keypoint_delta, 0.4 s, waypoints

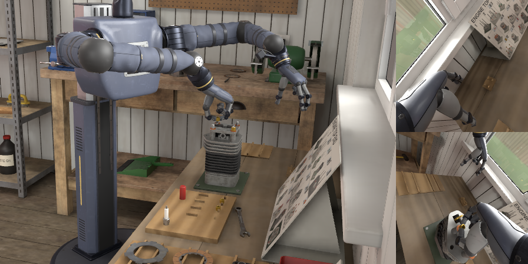R 81 429 1528, -1 100 2, 94 0 35, 3, tips 18 34 106, 19 58 108, 6 45 63, -10 43 56, -22 41 51. L 341 401 1697, -1 100 0, -73 -1 68, 94, tips 15 8 124, 24 -101 125, 6 -101 125, -10 -41 66, -21 -39 60. Base. Camera 608, 1 29 96, 100 -4 0

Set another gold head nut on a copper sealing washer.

R500504500496499499505499502t500498501i500501500m500500500r500500500l501499500 L500500500496500503503500497t500500500i500500500m500501500l500500500 B500500500
